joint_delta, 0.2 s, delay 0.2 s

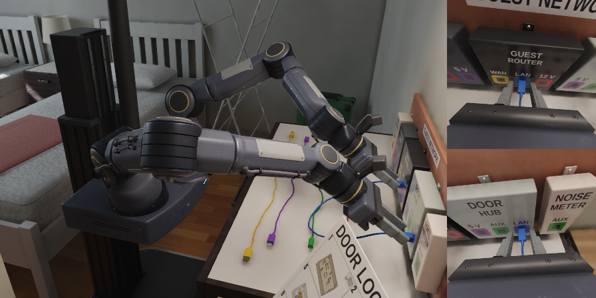R joints 29 53 51 89 63 -40 73, 706 -201 116, 81 1 -59, 1 -100 0, 34. L joints 1 62 42 78 65 -52 85, 708 15 114, 81 0 -59, 0 -100 0, 34. Torso joints 404. Base. Camera 547 -898 610, -27 85 -44, 95 30 0

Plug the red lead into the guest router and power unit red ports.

R500487504509510493502500 L501471508523519482502500 B500500500
